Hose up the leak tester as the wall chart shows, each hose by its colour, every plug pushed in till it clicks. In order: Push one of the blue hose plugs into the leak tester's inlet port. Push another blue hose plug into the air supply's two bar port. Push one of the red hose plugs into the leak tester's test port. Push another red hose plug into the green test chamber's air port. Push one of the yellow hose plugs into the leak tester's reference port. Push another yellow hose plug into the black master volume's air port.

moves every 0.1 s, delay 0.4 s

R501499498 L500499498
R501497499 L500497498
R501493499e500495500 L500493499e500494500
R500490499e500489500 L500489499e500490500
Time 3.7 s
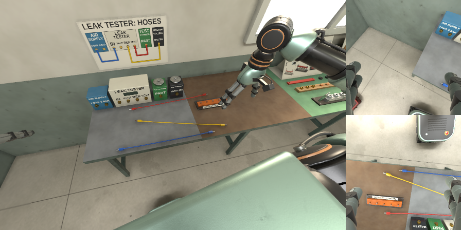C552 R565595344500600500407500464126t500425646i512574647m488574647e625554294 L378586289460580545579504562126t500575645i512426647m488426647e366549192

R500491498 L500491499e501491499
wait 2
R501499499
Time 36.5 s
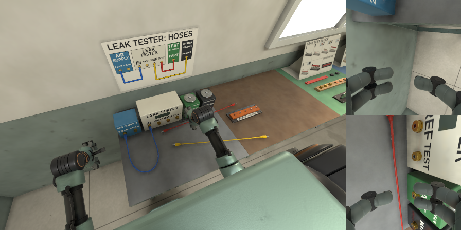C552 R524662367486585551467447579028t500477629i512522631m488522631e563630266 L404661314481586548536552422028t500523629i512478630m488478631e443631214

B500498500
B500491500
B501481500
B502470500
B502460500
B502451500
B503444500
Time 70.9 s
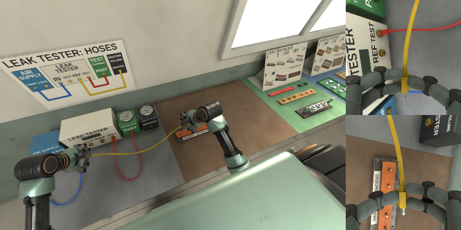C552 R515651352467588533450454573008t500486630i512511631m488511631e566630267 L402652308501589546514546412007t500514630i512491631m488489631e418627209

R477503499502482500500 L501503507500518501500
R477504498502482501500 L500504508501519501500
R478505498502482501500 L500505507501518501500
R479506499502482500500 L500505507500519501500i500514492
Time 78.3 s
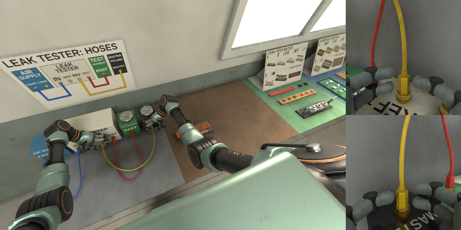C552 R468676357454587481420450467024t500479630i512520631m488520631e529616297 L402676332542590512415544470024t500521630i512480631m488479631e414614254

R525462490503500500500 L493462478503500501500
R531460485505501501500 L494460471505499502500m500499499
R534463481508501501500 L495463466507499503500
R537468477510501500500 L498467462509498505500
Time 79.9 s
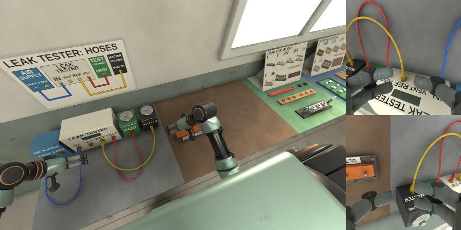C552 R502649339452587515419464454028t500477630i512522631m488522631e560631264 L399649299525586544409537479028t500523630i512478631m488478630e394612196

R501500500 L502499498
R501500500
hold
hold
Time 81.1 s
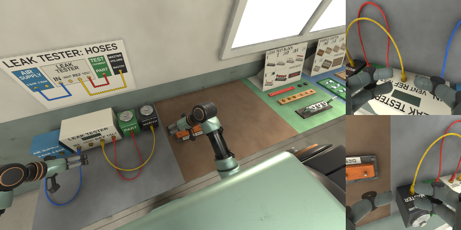C552 R502649339452587515419464454028t500477630i512522631m488522631e560631264 L399649299525586544409537479028t500523630i512478631m488478630e393611195

hold
hold
hold
hold
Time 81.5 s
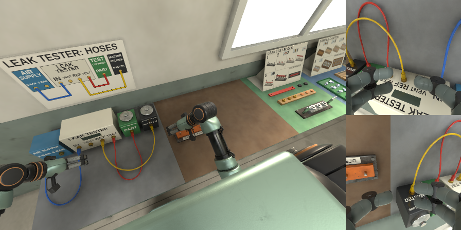C552 R502649339452587515419464454028t500477630i512522631m488522631e560631264 L399649299525586544409537479028t500523630i512478631m488478630e393611195

done
